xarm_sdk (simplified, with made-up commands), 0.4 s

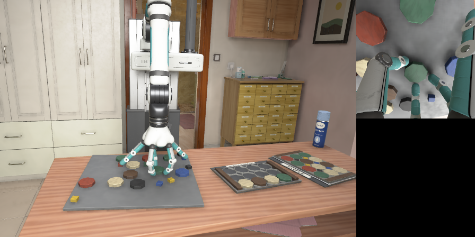R 537 -6 24, 0 0 -100, 98 19 0, 54, tips 0 -35 147, 112 -37 130, 21 28 147, -21 29 146, -112 -37 130. Base. Camera 1347 -52 412, -96 13 -26, 13 99 4
arm.set_servo_cartesian([536.8, -6.0, 24.3, 180.0, 0.2, 100.9])
arm.set_gripper_position(291)
arm.move_thumb(0.0, -34.6, 146.9)
arm.move_index(112.4, -36.7, 129.6)
arm.move_middle(20.9, 28.5, 146.8)
arm.move_ring(-20.7, 28.5, 146.3)
arm.move_little(-112.4, -36.5, 129.6)
base.move(0.0, 0.0, 0.0)

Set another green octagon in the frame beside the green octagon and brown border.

arm.set_servo_cartesian([536.4, -6.0, 24.6, 180.0, 0.2, 100.9])
arm.set_gripper_position(216)
arm.move_thumb(0.0, -28.6, 147.0)
arm.move_index(112.4, -36.1, 130.2)
arm.move_middle(16.9, 22.8, 146.9)
arm.move_ring(-17.0, 23.3, 146.8)
arm.move_little(-111.7, -36.4, 130.4)
base.move(-0.1, 0.0, 0.0)
